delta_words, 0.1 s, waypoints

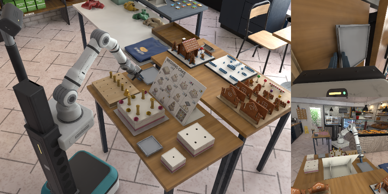R -28 1313 1723, 49 81 32, 68 -59 44, 14. Base. Camera 1330, 0 66 75, 100 -1 0

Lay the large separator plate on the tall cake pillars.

R right 2 down 3 away 2 tipaway 0 close 14
